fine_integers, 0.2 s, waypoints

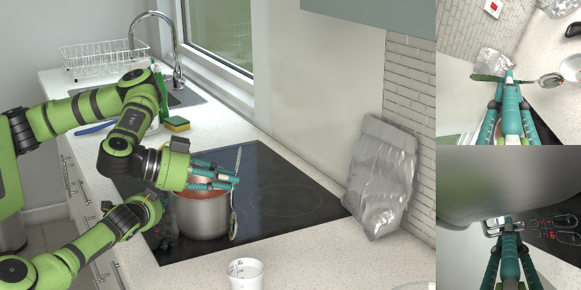R 360 335 63, -13 95 -28, 53 -17 -83, 12. L 620 179 227, 83 47 -30, 29 -83 -48, 17. Camera 1026 -760 710, -39 84 -37, 92 39 -6
36010,33466,6262,-17567,-6073,-2675,1191,61981,17947,22740,-21492,188,-13636,1735

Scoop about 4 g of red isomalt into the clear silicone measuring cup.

35997,33496,6279,-17559,-6060,-2680,17,60622,20795,23540,-22583,2577,-12955,0
